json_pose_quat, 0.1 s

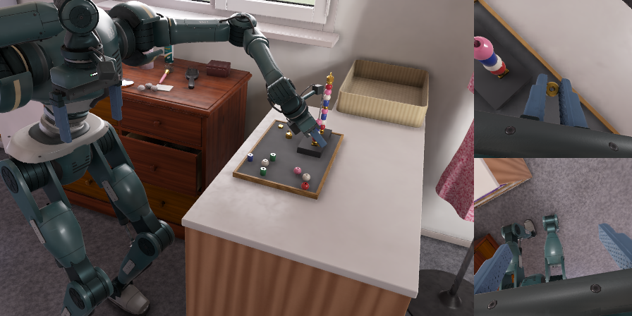R 363 -205 302, 0 0 -100, 0 -100 0, 110. L 599 393 92, 46 46 -76, 72 -70 1, 16. Base. Camera 991 -664 685, -46 72 -52, 82 56 5
{"right": {"position": [0.363, -0.205, 0.302], "rotation": [0.000, -1.000, 0.000, 0.000], "gripper": 0.110}, "left": {"position": [0.599, 0.393, 0.092], "rotation": [0.131, -0.864, -0.366, -0.320], "gripper": 0.016}, "base": [0.000, 0.000, 0.000]}

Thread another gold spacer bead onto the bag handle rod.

{"left": {"position": [0.581, 0.407, 0.143], "rotation": [0.132, -0.864, -0.367, -0.318], "gripper": 0.000}}
